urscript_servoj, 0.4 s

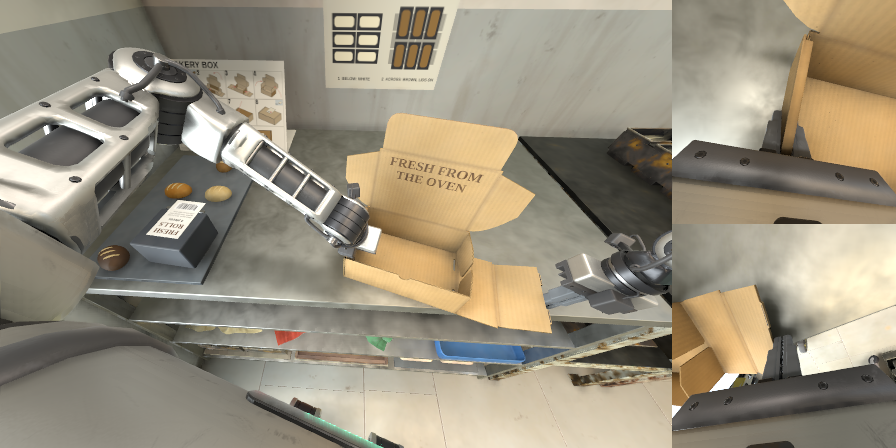R joints 78 67 -99 95 -84 64 -153, 427 -320 32, 1 24 -97, -4 -97 -24, 1. L joints 94 25 -125 112 -133 61 -75, 445 86 28, 47 -2 -88, -3 -100 0, 9. Torso joints 468. Base. Head 19 49. Camera 112 25 479, 62 21 -75, 32 -95 0
servoj([1.3629, 1.1658, -1.7266, 1.6634, -1.4597, 1.1149, -2.6701]) # right
rq_move(252) # right
servoj([1.6354, 0.4301, -2.1859, 1.9608, -2.3239, 1.0601, -1.3075]) # left
rq_move(234) # left
set_torso([0.468])
set_base([0.000, 0.000, 0.0000])
set_head([0.3305, 0.8515])

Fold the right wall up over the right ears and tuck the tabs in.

servoj([1.3560, 1.1718, -1.6770, 1.6866, -1.3435, 1.1016, -2.7067]) # right
rq_move(214) # right
servoj([1.6238, 0.4243, -2.1904, 1.9520, -2.3356, 1.0570, -1.2995]) # left
rq_move(245) # left
set_torso([0.467])
set_base([0.000, 0.000, 0.0002])
set_head([0.3295, 0.8507])
